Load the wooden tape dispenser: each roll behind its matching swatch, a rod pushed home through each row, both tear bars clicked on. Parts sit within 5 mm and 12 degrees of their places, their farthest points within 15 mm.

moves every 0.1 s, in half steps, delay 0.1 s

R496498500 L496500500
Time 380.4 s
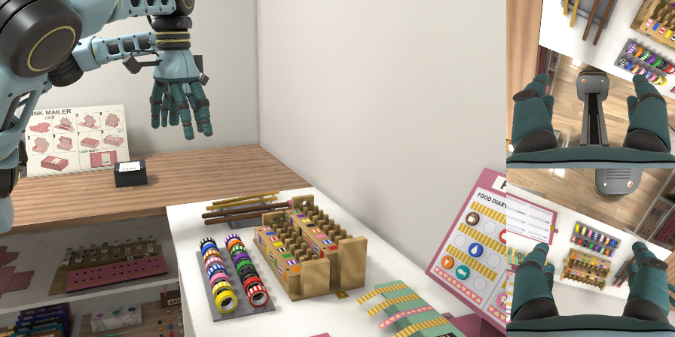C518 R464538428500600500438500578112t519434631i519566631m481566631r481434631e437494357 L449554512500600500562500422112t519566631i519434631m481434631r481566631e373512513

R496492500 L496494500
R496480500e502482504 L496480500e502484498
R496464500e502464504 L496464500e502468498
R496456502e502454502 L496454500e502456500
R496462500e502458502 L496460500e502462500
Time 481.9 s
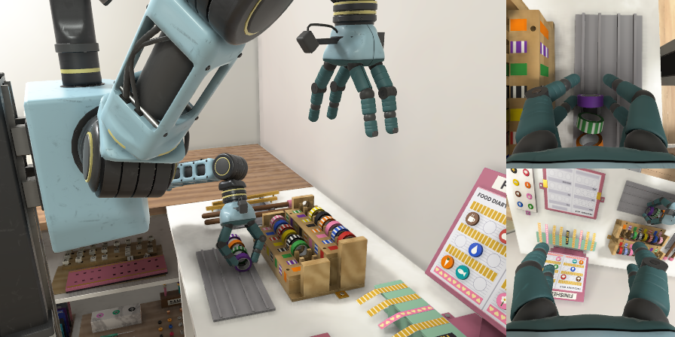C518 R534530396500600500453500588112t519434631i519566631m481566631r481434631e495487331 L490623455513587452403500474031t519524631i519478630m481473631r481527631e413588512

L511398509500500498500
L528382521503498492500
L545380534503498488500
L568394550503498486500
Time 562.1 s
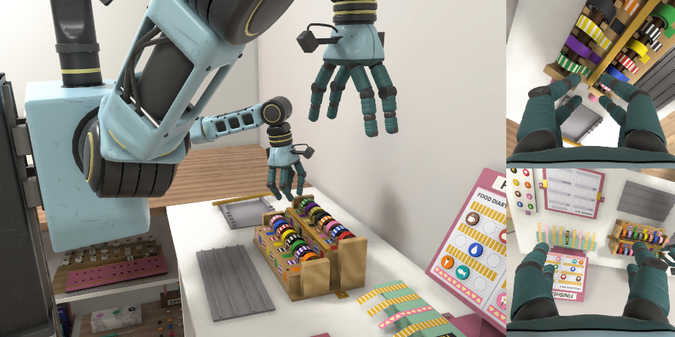C518 R534530396500600500453500588112t519434631i519566631m481566631r481434631e495487331 L519599498515599498441507420026t519521631i519479632m481479631r481521631e440562521

L471506578495448490500
L471506578495448490500t500499500i500502500m500501500r500499500
L471508578495450490500t500497500i500506499m500505499r500495499
L471510580497450490500t500499500i500501500m500501500r500499500
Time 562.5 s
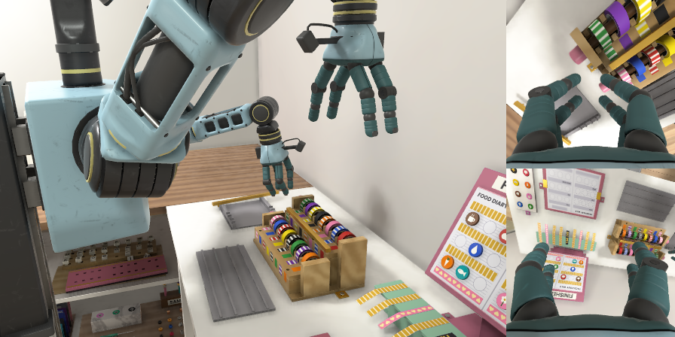C518 R534530396500600500453500588112t519434631i519566631m481566631r481434631e495487331 L515599511521598500466507406026t519521631i519479631m481479631r481521631e430563526

L466516593497452490500
L460526611497452490500
L455534627497454492500i500499500
L452538636497456492500e436490518
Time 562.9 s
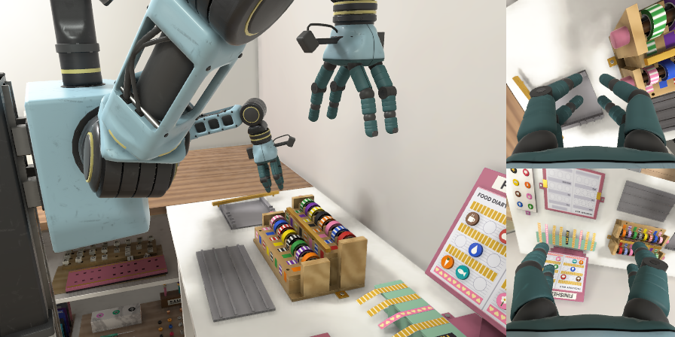C518 R534530396500600500453500588112t519434631i519566631m481566631r481434631e495487331 L510602525526597504493506400023t519520631i519481631m481481631r481519631e421564529

L452542638497458492500
L452542638497458490500
L452542634497458490500
L454540631497460490500
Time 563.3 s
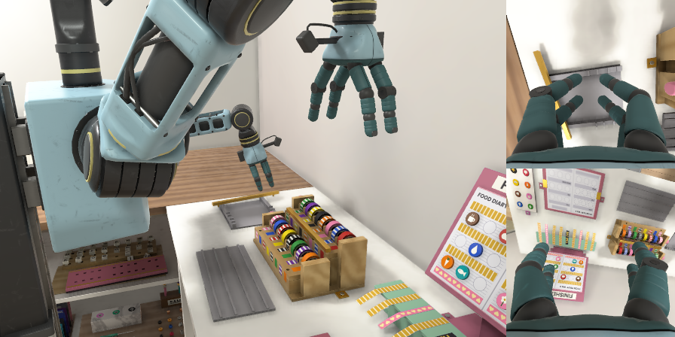C518 R534530396500600500453500588112t519434631i519566631m481566631r481434631e495487331 L503608546528596507516503401023t519520631i519480631m481480631r481519631e412563532

L460536611499466492500
L468528588499474494500
L479516554500482498500
hold
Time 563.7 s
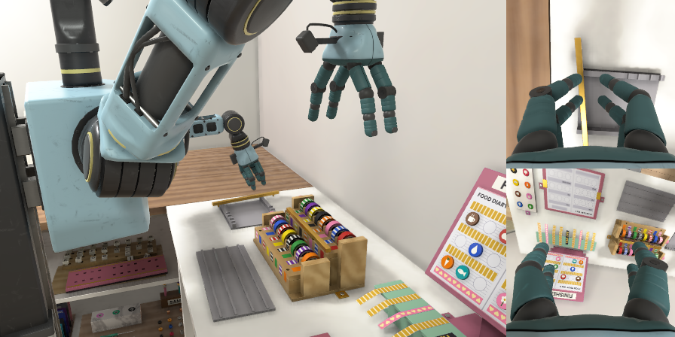C518 R534530396500600500453500588112t519434631i519566631m481566631r481434631e495487331 L497614565531594511535499406023t519520631i519480631m481480631r481519631e408563532

L495502510502496500500
hold
hold
hold
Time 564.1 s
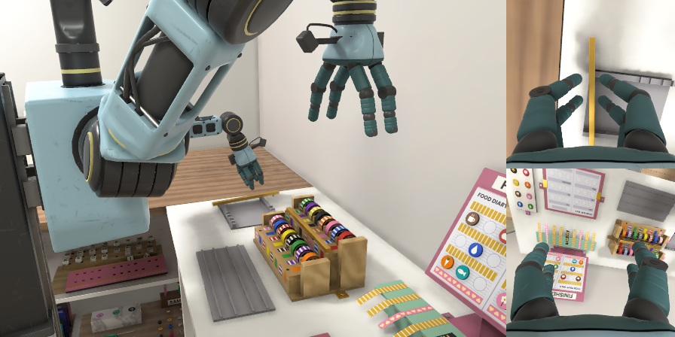C518 R534530396500600500453500588112t519434631i519566631m481566631r481434631e495487331 L496615569531594513539500408023t519520631i519480631m481480631r481519631e408563532

hold
hold
hold
L501498494
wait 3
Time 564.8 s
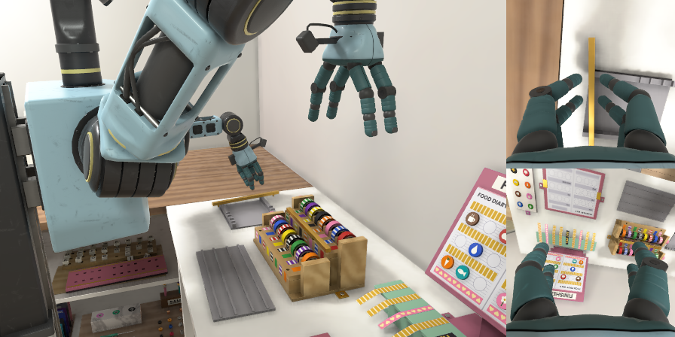C518 R534530396500600500453500588112t519434631i519566631m481566631r481434631e495487331 L496615569531594513539500408023t519520631i519480631m481480631r481519631e408563532

hold
L494502497497500506500
L490506495495500512500
L485514491490500521500
L479518488487500531500
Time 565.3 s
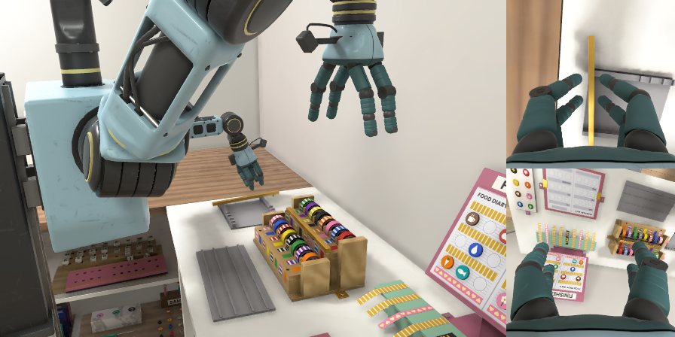C518 R534530396500600500453500588112t519434631i519566631m481566631r481434631e495487331 L495616568529595512539500408023t519520631i519480631m481480631r481519631e409563532

L475522486485500537500
L473524486485500539500
L477524486487498533500
L481526488490500525500
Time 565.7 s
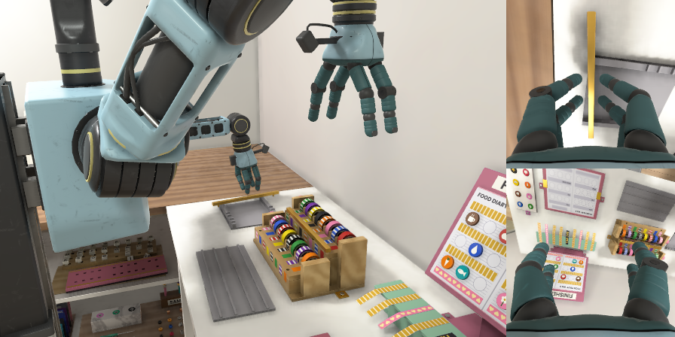C518 R534530396500600500453500588112t519434631i519566631m481566631r481434631e495487331 L492620567512599505539500408023t519520631i519480631m481480631r481519631e416563531

L489528491495500516500
L492532495t500495500i500506500m500505500r500495500
L496526498500500504500
Lr500495500
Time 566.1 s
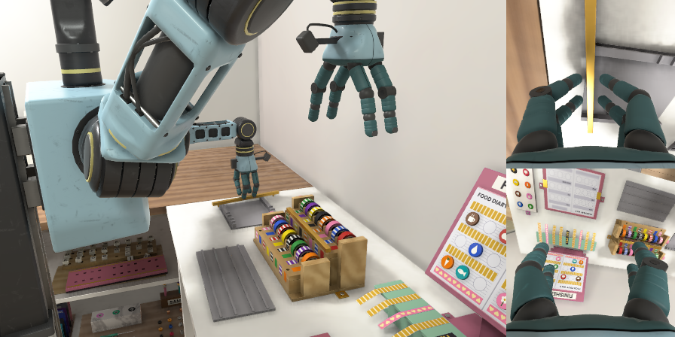C518 R534530396500600500453500588112t519434631i519566631m481566631r481434631e495487331 L489624565501600500539500408022t519519631i519481631m481481631r481519631e421564529

L498506498t500495500i500506500m500505500r500495500
L498502498t500495500i500506500m500505500r500495500
Lt500495500i500506500r500495500
Lt500499500i500502499m500501500r500499500
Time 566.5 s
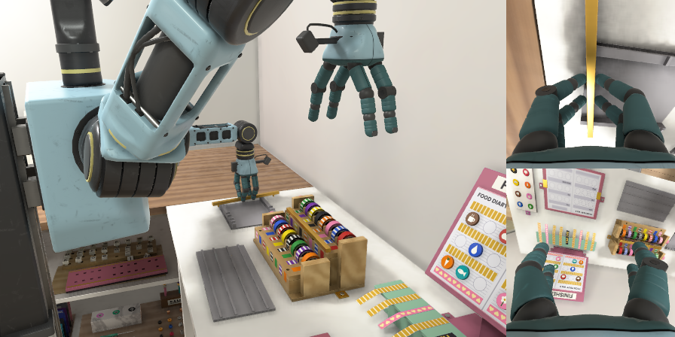C518 R534530396500600500453500588112t519434631i519566631m481566631r481434631e495487331 L489626565500600500539500408010t519513631i519487632m481487631r481513631e422564529

Lt500493497i500512495m500510496r500490496
Lt500487494i500521489m500519491r500480490
L498496500t500483491i500527485m500525486r500475486
L498480500
L498458498
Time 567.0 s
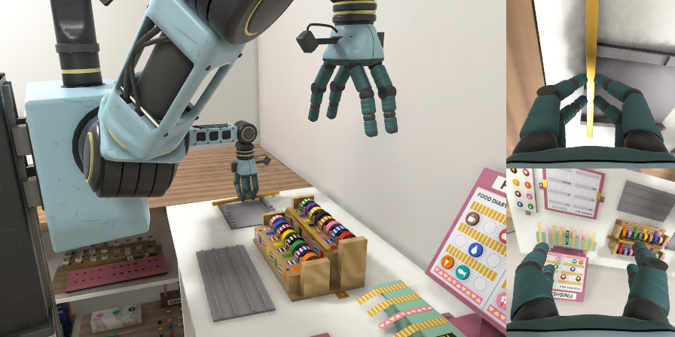C518 R534530396500600500453500588112t519434631i519566631m481566631r481434631e495487331 L489626565500600500539500408006t519511630i519489631m481489631r481511631e422564529

L499432488500504500500
L502414476500512500500t500485493e489472515
L506418458500526500500
L509432443500538500500
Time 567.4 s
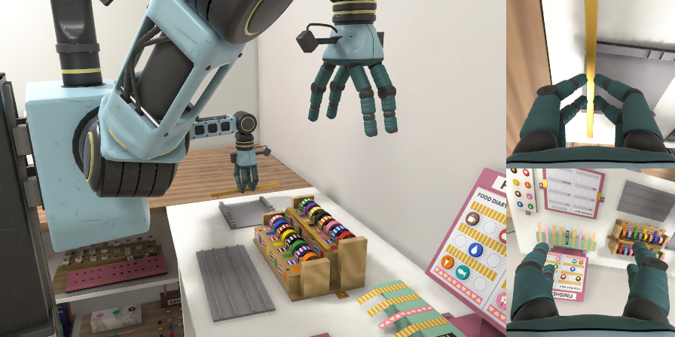C518 R534530396500600500453500588112t519434631i519566631m481566631r481434631e495487331 L489617563500600500537500407006t519511630i519489631m481489631r481511631e420562530

L510448431498546500500
L511456425498552500500
L511460423498554500500
L511460421500554500500
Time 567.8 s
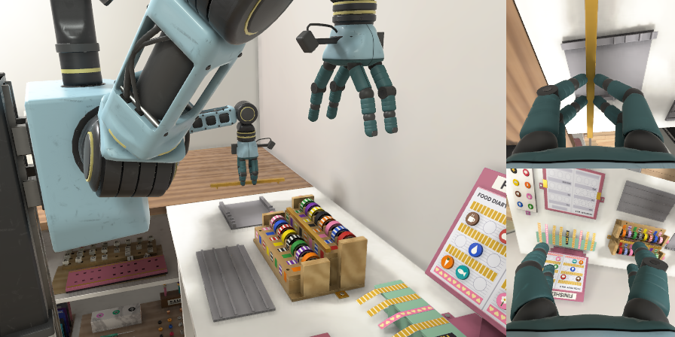C518 R534530396500600500453500588112t519434631i519566631m481566631r481434631e495487331 L491608553500600500513500401006t519511630i519489631m481489631r481511631e418560532

L511460419500554500500
L511460419500552500500
L513462419498552500500
L513462421498552500500
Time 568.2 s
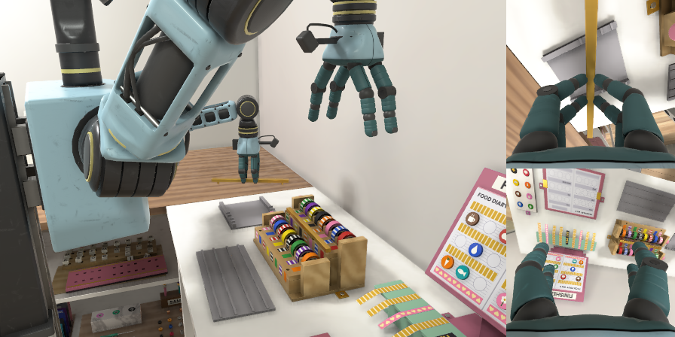C518 R534530396500600500453500588112t519434631i519566631m481566631r481434631e495487331 L493602541500600501485501401006t519511630i519489631m481489631r481511631e418559532

L513466419498554502500
L511470417500554502500
L515480403500554500500e529498492
L518488387500552500500e535490493
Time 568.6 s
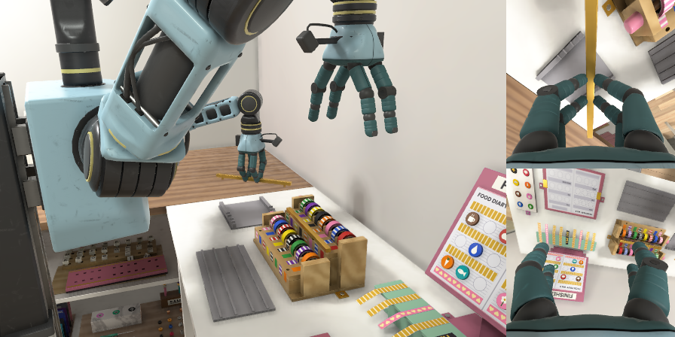C518 R534530396500600500453500588112t519434631i519566631m481566631r481434631e495487331 L496597528500600500457500410006t519511630i519489631m481489631r481511631e420559531

L519500371498552500500e543494488
L520508361498552500500e550504480
L521514357498552500500e557512473
L521518355498552500500e563502471
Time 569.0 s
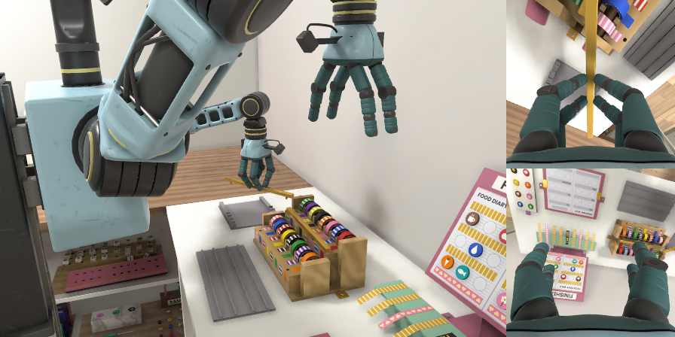C518 R534530396500600500453500588112t519434631i519566631m481566631r481434631e495487331 L499597509500600500433500426006t519511630i519489631m481489631r481511631e426559530

L521518355498552500500e567502466
L521518355500554500500e572504458
L521518355500554500500e575512446
L522522359500552500500e574514440
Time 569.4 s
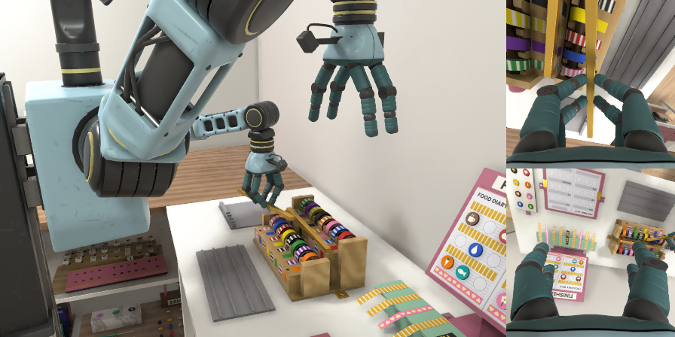C518 R534530396500600500453500588112t519434631i519566631m481566631r481434631e495487331 L503600486500600500415500448006t519511630i519489631m481489631r481511631e436560525

L519538375498544500500e561520441
L515556397498534500500e547524446
L510562431
L506558458
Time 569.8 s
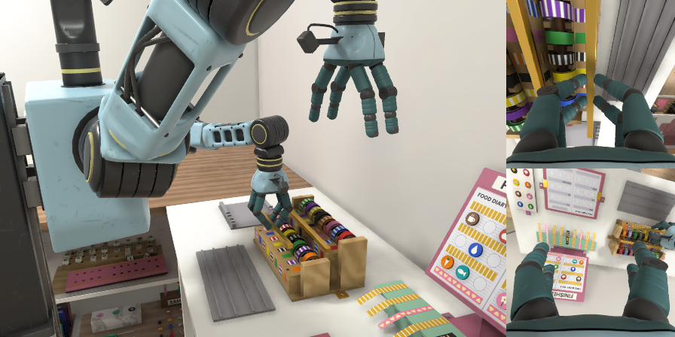C518 R534530396500600500453500588112t519434631i519566631m481566631r481434631e495487331 L506607467499600501405500469006t519511630i519489631m481489631r481511631e447562516

L502540482
hold
L498508498
hold
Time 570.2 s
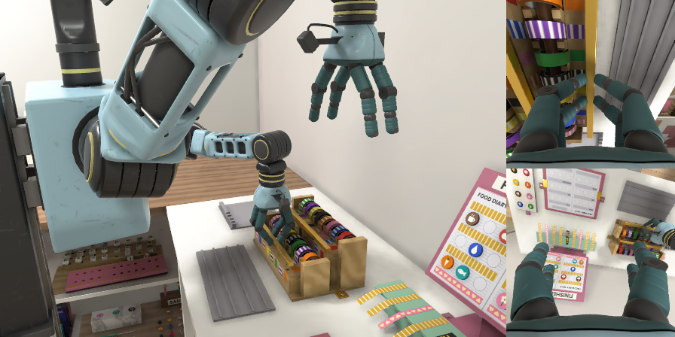C518 R534530396500600500453500588112t519434631i519566631m481566631r481434631e495487331 L507613463500600500404500471006t519511630i519489631m481489631r481511631e448565512

hold
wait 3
L496498504
hold
hold
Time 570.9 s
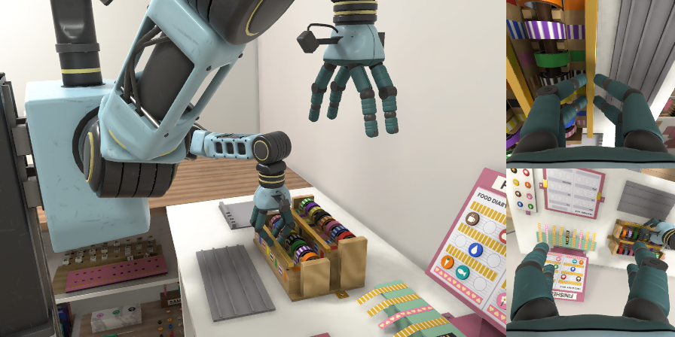C518 R534530396500600500453500588112t519434631i519566631m481566631r481434631e495487331 L507613463500600500404500471006t519511630i519489631m481489631r481511631e448566512

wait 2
L498500502
L498506502
L500510502
L500514502
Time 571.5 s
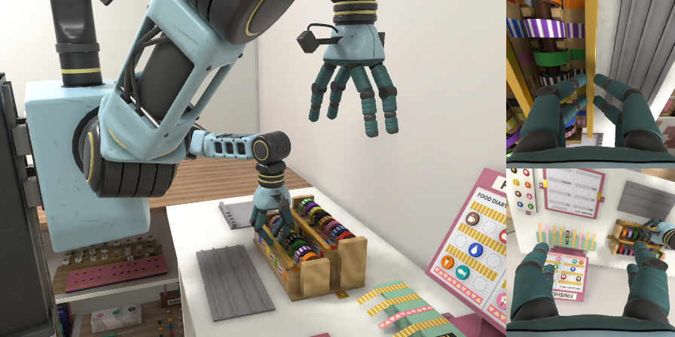C518 R534530396500600500453500588112t519434631i519566631m481566631r481434631e495487331 L507614464500600500404500471006t519511630i519489631m481489631r481511631e448566512

L498514502
L498514500
L498514500500500498500
L498514500
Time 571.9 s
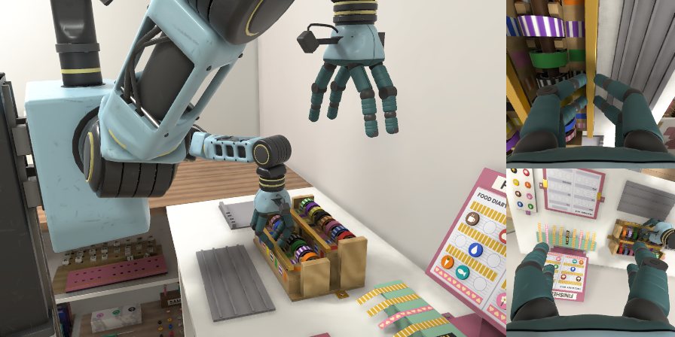C518 R534530396500600500453500588112t519434631i519566631m481566631r481434631e495487331 L507616464500600500404500471006t519511630i519489631m481489631r481511631e448566512

L496514502
L496514504
hold
hold
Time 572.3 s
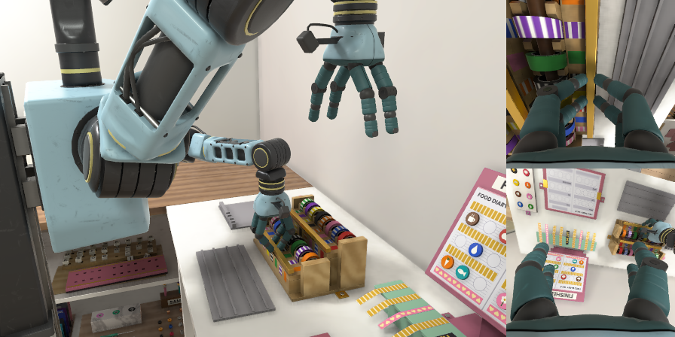C518 R534530396500600500453500588112t519434631i519566631m481566631r481434631e495487331 L507618464501600500404501471006t519511630i519489631m481489630r481511631e447567512

L498498502
hold
hold
hold
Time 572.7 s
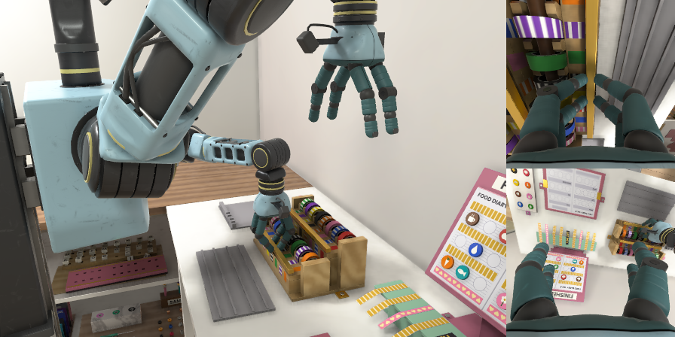C518 R534531396500600500453500588112t519434631i519566631m481566631r481434631e495487331 L507618464501600500404501471006t519511630i519489631m481489630r481511631e447567512

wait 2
L496500504t500493497i500514494m500512495r500488495
Lt500501500i500500499m500501500r500501500
Lt500502500i500498500m500498500r500502500
Lt500502500i500497500m500497500r500503500
hold
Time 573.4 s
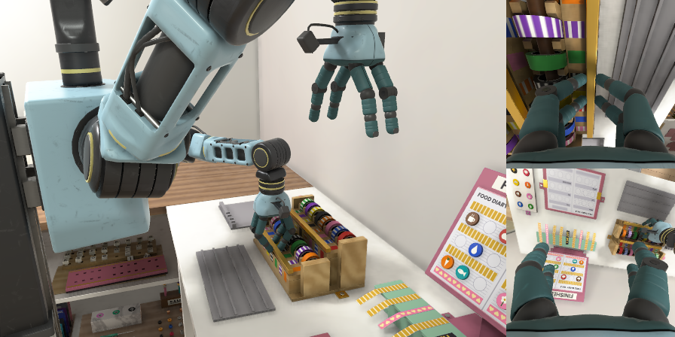C518 R534530396500600500453500588112t519434631i519566631m481566631r481434631e495487331 L507618464501600500404501471010t519514631i519487631m481487631r481513631e447567512

Lt500501500
hold
L498500500i500499500
L498494500
L498486500500502502500
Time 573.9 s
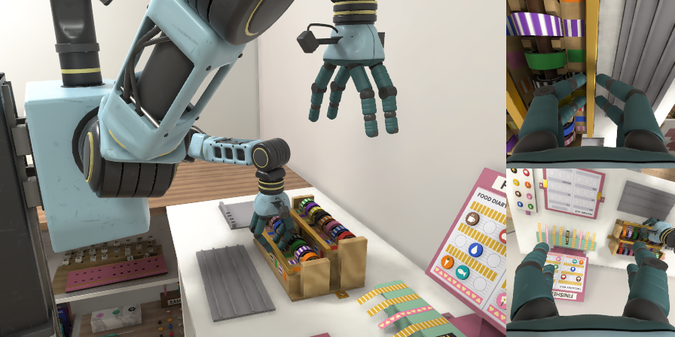C518 R534530396500600500453500588112t519434631i519566631m481566631r481434631e495487331 L507618464500600500404500471012t519515631i519486631m481485631r481515631e447567512

L498480500t500496500i500504500m500504500r500495500
L498478500
L498480500
L498482500t500496500i500504500m500504500r500495500
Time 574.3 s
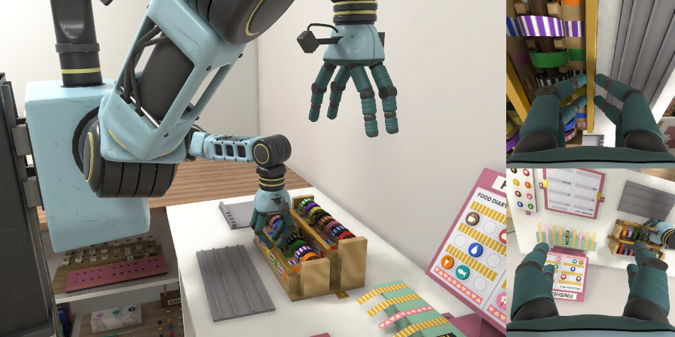C518 R534530396500600500453500588112t519434631i519566631m481566631r481434631e495487331 L507615464500600500404500472007t519512631i519489631m481488631r481511631e448566512

L498490500t500496500i500504500m500504500r500495500
L498500500t500496500i500504500m500504500r500495500
L498508502t500496500i500504500m500504500r500496500
L498514502t500498500i500502500m500502500r500499500
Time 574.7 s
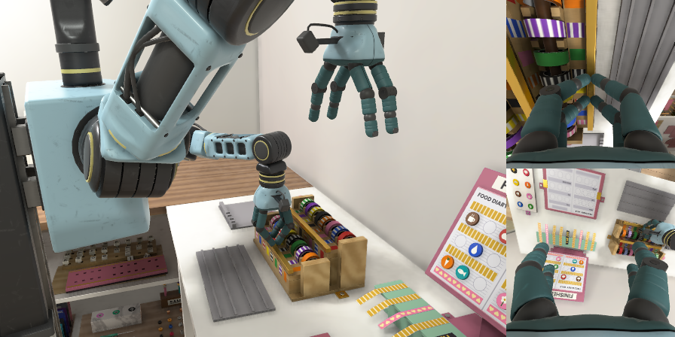C518 R534530396500600500453500588112t519434631i519566631m481566631r481434631e495487331 L507614464500600500404500472000t519507631i519493631m481492631r481507631e448566512

L498516502t500496498i500507497m500507497r500493497
L498518500t500495498i500509496m500508496r500491496
L498520500t500490495i500516492m500515492r500484492
L498524500t500485492i500523486m500523487r500476486
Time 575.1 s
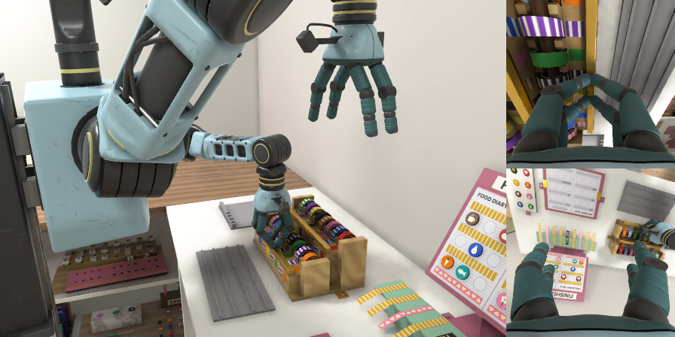C518 R534530396500600500453500588112t519434631i519566631m481566631r481434631e495487331 L507615464500600500404500472000t519506630i519494631m481494630r481506631e448566512

L498526500t500485492i500525486m500524486r500475485
hold
hold
hold
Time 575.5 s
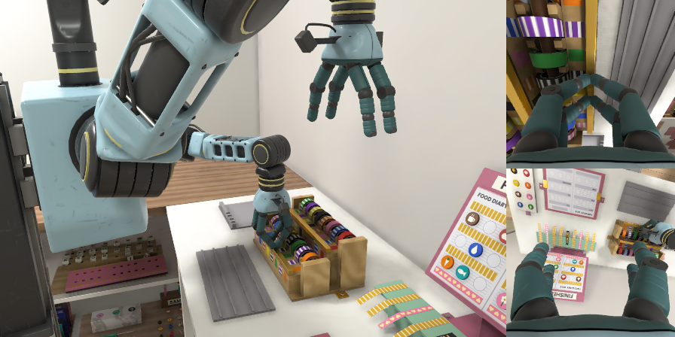C518 R534530396500600500453500588112t519434631i519566631m481566631r481434631e495487331 L507616464500600500404500472000t519505630i519494630m481494630r481505631e448567512

L498510502
L498492502
L498462502
L492428501i500523486m500523487r500476486
L473396506t500501501i500506498m500506498r500492498e504450526
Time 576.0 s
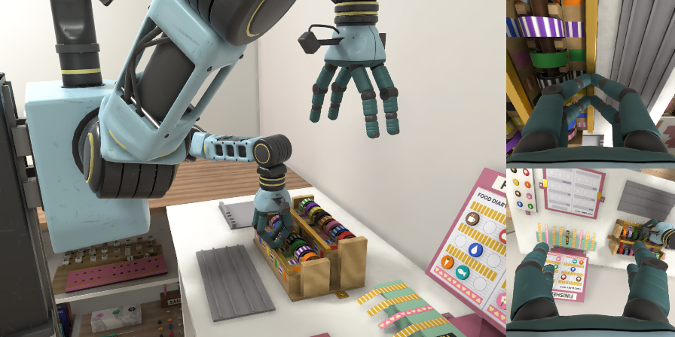C518 R535531396500600500453500588112t519434631i519566631m481566631r481434631e495487331 L507614464499600500404499472000t519505630i519495631m481495630r481505631e448567512

L451390510t500532506i500469506m500468507r500531506e496428544
L432394516t500551503i500445502m500444502r500558501e483416557
L422400519t500549500i500441499m500442499r500558499e472406562
L420408519t500536495e465406559
